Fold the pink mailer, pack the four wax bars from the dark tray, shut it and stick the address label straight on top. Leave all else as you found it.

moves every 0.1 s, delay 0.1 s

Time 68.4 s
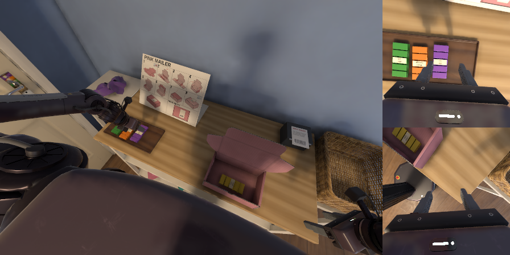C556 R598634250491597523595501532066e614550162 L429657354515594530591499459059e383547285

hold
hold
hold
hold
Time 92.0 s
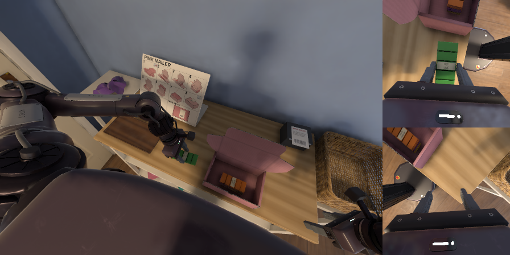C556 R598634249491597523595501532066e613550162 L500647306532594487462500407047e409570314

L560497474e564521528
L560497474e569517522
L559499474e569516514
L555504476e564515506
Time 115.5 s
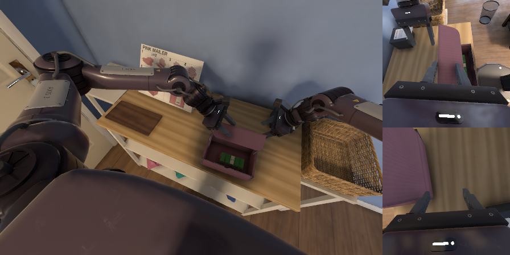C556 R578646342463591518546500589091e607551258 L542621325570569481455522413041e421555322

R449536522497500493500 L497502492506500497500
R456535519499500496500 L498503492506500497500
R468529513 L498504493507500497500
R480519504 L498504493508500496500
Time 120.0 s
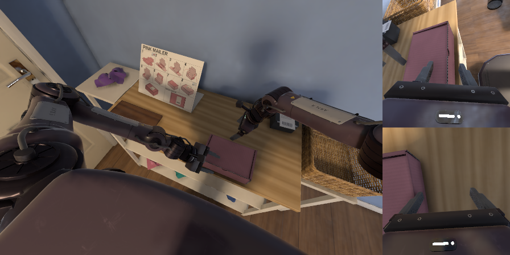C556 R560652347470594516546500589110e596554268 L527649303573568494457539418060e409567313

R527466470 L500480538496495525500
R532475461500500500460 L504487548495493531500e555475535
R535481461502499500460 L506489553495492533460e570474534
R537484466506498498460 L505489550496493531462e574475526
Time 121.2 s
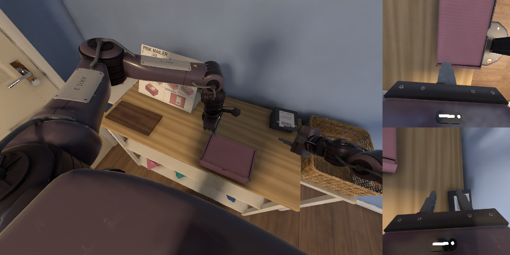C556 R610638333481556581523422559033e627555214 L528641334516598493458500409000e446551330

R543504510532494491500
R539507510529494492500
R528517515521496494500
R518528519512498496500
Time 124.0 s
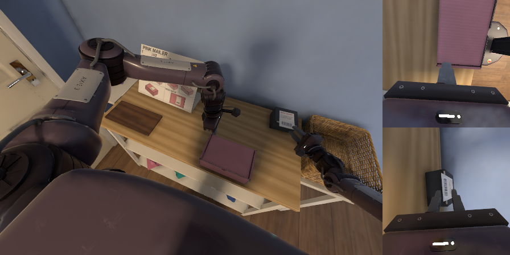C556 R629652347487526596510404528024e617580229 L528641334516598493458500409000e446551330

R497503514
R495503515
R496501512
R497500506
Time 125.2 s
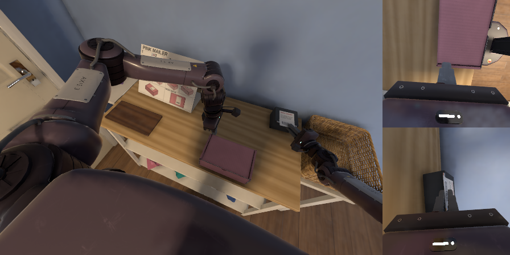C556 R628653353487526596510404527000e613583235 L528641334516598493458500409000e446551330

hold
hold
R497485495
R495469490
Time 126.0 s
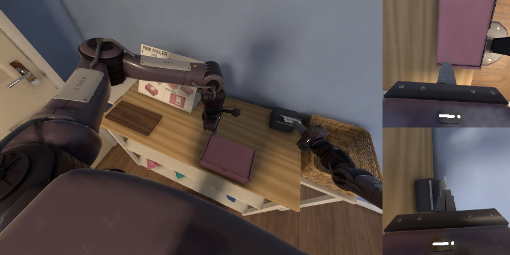C556 R620636343488526596510404527000e624567219 L528640334516598493458500409000e446551330

R449496467502501500500
R448498465502501500500e502499484
R448498464502501499500
R448498465502501499500
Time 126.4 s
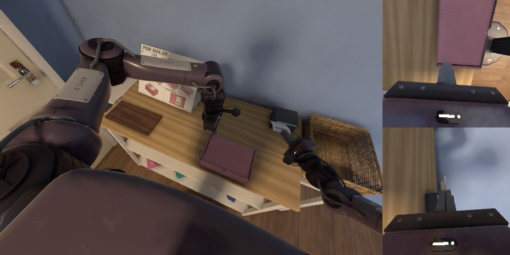C556 R598634328490523597509403524000e626566210 L528641334516598492458500409000e446551330

R447499464502501499500
R447499464502501500500e497512500
R448499465502502500500
R448499466502502499500
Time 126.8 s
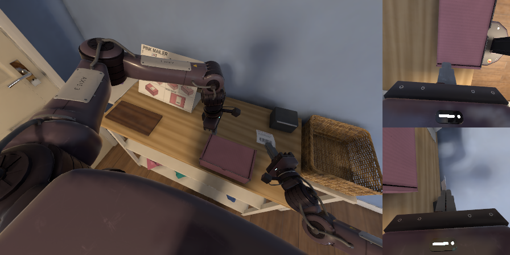C556 R575634313493521597509403522000e624572208 L528640334516598493458500409000e446551330

R448500466502501499500
R447500470502501499500e483538507
R449504486502501500500e477543512
R453507502e472543513
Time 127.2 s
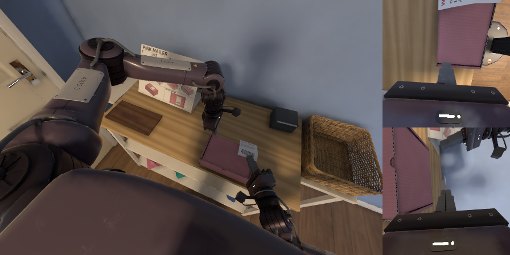C556 R553635302495519598509402520000e617588212 L528640334516598493458500409000e447551330

R464507510e476532512
R477506510
R489503506
hold
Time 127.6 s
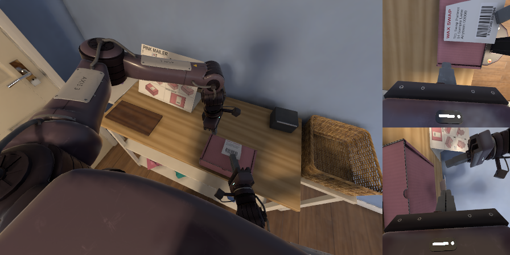C556 R542638306495519598509402519000e610598216 L528640334516598492458500409000e447551330

hold
hold
hold
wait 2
R500500499
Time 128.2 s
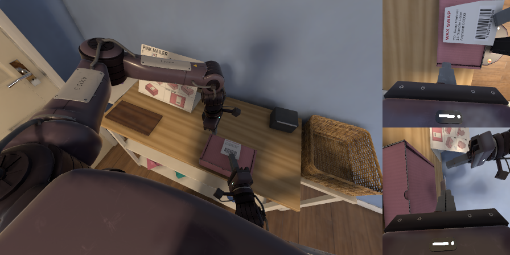C556 R542638306495519598509402519000e610597216 L528640334516598493458500409000e447551330

hold
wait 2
R500508500 L511502493
R500516499 L524504487
R500517499 L534506482
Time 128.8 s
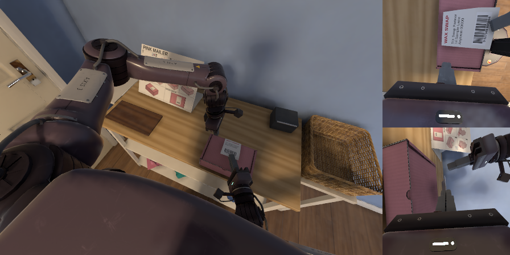C556 R542641306495519598509402519000e609599216 L533641332516598492458500409000e452552330

R500514498 L539508480
R499513497 L535514481
R498513496 L525520486
R497512496 L512521493
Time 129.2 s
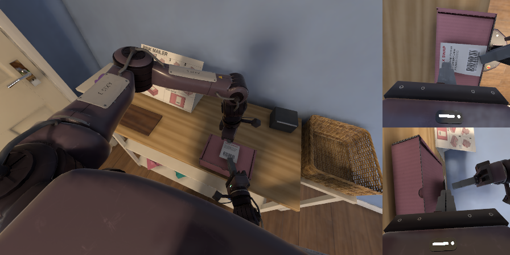C556 R541648305495518598509402519000e606601216 L547648324516598492458500409000e466557328

R496511496 L502517498
R497506497 L498512499
L499509499
R499500499 L500507500
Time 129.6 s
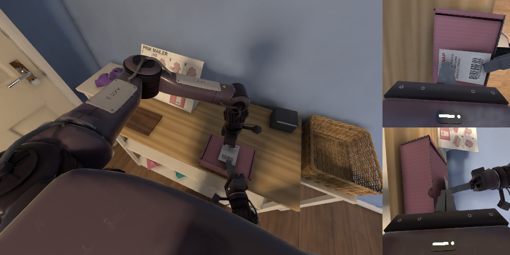C556 R541651304495519598509402519000e605602215 L549654324516598492458500409000e468560327

R499500499500500499510 L499505500
R499498499500500500509 L499504500
R499497499500500500500 L498504500
hold
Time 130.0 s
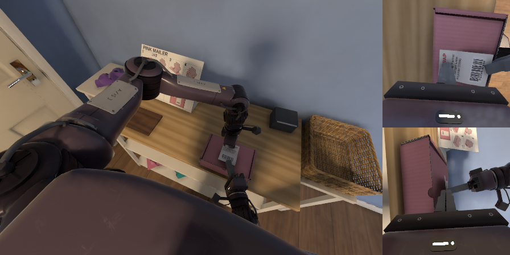C556 R541651304495519598508402519003e605603216 L549655324516598493458500409000e469561327

hold
hold
R500499498
R501496484e503499487
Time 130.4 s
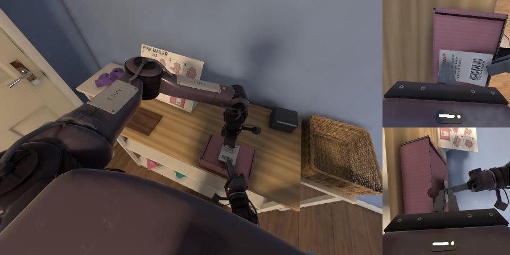C556 R541650304495519598508402519009e605602216 L549655324516598493458500409000e469561328

R505493469e506496469
R518488461e515485460
R531485458 L498503499
R542484462 L496497494
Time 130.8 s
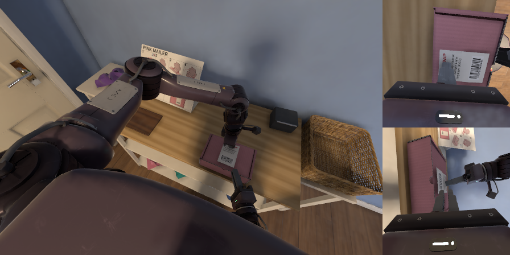C556 R549646288495519598508402519009e612596200 L549655325516598493458500409000e469561328

R549483466 L493491488
R549482468 L490492480e493496502
R545483469 L488499475e494500501
R534487476 L490507482e497505500
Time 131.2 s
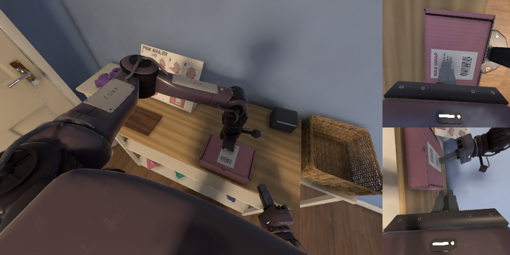C556 R570639273495519598508402519009e620573185 L545653316516598493458500409000e464560328

R521492486 L495510492
R510496495 L498507499
L498502500
R499500500 L497496497
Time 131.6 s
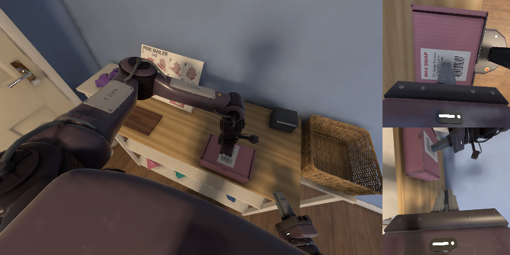C556 R576636270495519598508402519009e621566182 L544655315516598493458500409000e464561329

L495491492
L491492483
L488500476
L491507482
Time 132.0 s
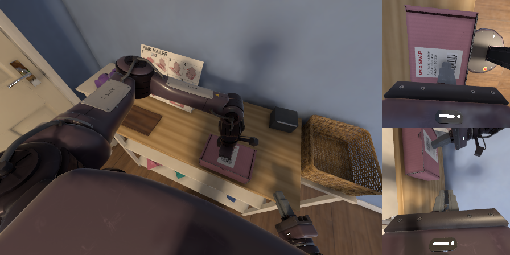C556 R576636270495519598508402519009e621566181 L541653308516598493458500409000e462561329

L496511493
L499508499
hold
hold
hold
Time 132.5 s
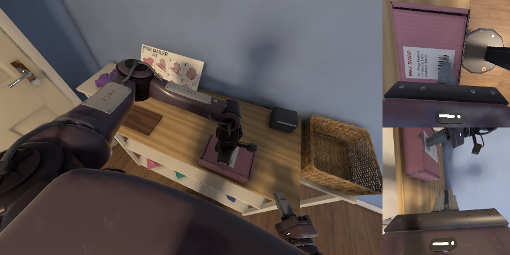C556 R576637270495519598508402519009e621567182 L541656307516598493458500409000e462563329

R499499500500500500540 L497488501500500500540
R499499500500500500540 L492472503500500500540e490483504
R499499499500500500540 L480464511500500499540e477477505
R498499498500500500540 L465467518500500500540
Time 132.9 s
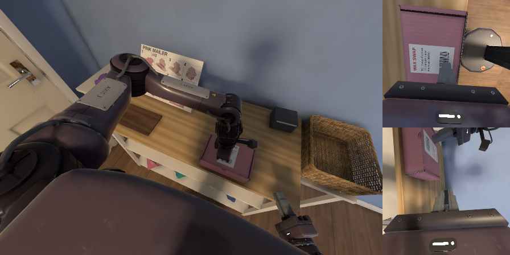C556 R576636270495519598509402519015e621566181 L536646309516598493458500409012e456557330

R497499499500500500540 L453473525500500500540
R498499500500500500530 L448478529500500500534
L447481530
L452483527
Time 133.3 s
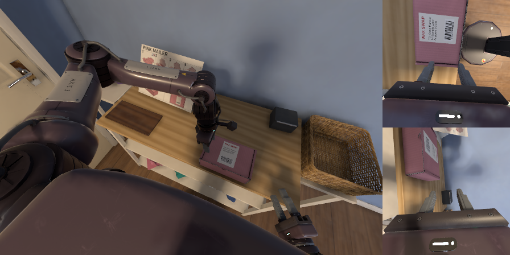C556 R576636270495519598509402519049e622566181 L515636321516598493458501409060e433551328

L464488520
L477492512e480494493
L488496506e493494496
hold
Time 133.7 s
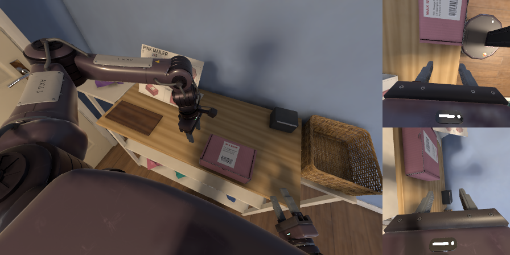C556 R576636270495519598509402519060e622566181 L504632328516598493458500409060e422548324

hold
hold
hold
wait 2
L498499500
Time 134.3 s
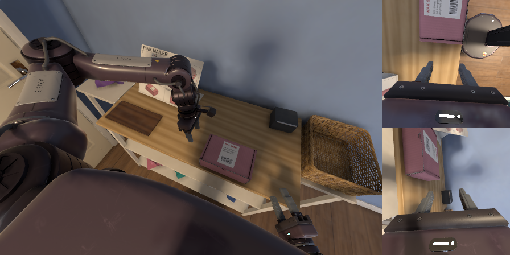C556 R576637270495519598509402519060e621566181 L504632328516598493458500409060e422548324

hold
hold
hold
hold
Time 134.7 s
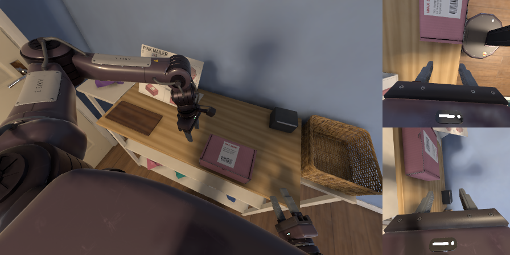C556 R576637270495519598509402519060e621566181 L504632328516598493458500409060e421548324

hold
hold
hold
hold
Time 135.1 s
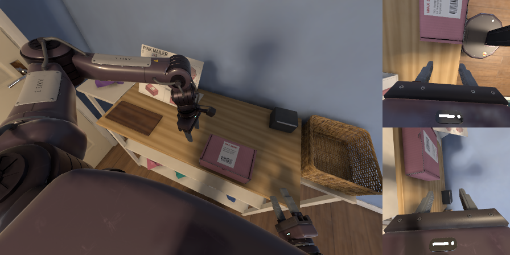C556 R576637270495519598509402519060e621566181 L504632328516598493458500409060e421548324

hold
hold
hold
hold
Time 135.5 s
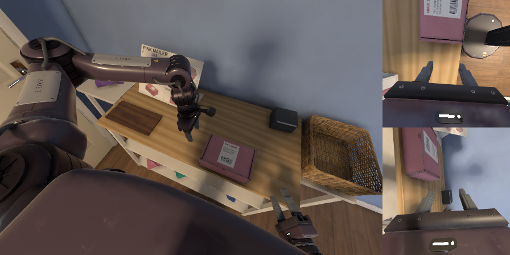C556 R576637270495519598509402519060e621566181 L504632328516598493458500409060e421548324

done
